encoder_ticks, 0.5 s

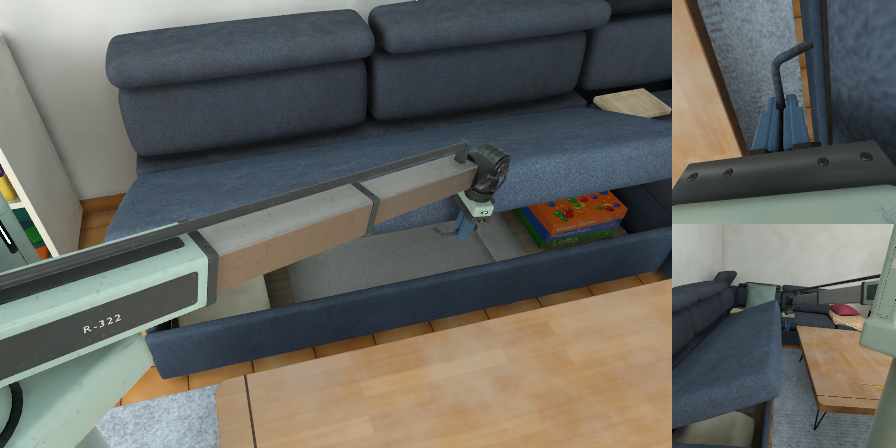R joints -70 77 297 280 4 -85 24, 384 959 538, -11 -12 -99, -72 70 -1, 8. Camera 601 -7 1485, -37 61 -70, 86 51 -1
1251,2921,297,280,2088,1076,2319,8

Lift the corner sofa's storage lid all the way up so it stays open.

1214,2997,297,281,2011,984,2375,0
